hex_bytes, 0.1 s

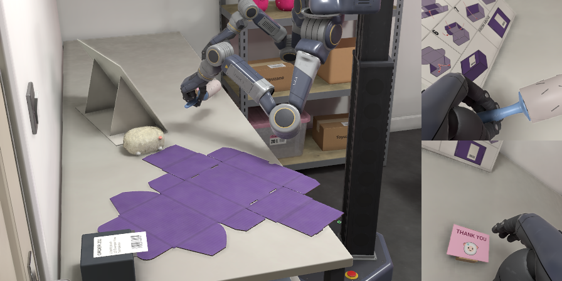R 15 666 2214, 0 100 0, -100 0 8, 96, tips 15 -12 123, 21 106 124, 4 106 125, -13 107 122, -28 104 102. L -69 698 1851, 10 97 24, 95 -2 -32, 0, tips 14 -42 122, 23 -50 124, 5 -46 120, -10 -43 55, -22 -42 51. Base. Camera 792, -1 41 91, 100 3 0

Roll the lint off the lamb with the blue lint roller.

7FC8018018008008000008008008008008008008008008008008008008008008008707978957DF7F2832FFF800800800800800800800800800800800800800800800800800800
